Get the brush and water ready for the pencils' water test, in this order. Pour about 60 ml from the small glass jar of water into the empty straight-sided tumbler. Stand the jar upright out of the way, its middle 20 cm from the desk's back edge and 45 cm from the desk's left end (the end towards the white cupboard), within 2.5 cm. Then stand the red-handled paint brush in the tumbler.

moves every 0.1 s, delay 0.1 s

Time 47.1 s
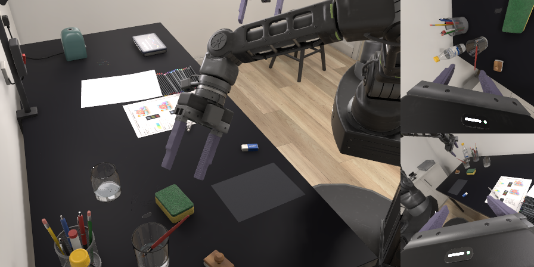C537 R545620567476554419409516537110e644567615 L488635398465571439578558523070e588559415

hold
hold
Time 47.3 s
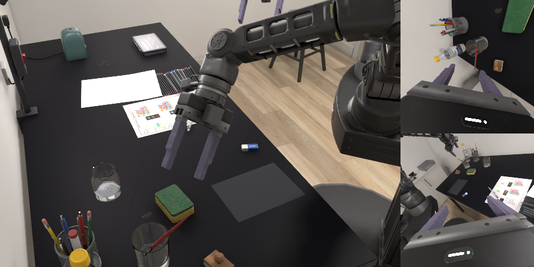C537 R545620567476554419409516537110e644567615 L488635398465571439578558523070e588559415

hold
hold
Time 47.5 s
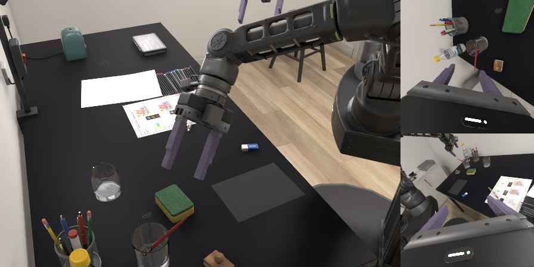C537 R545620567476554419409516537110e644567615 L488635398465571439578558523070e588559415

done
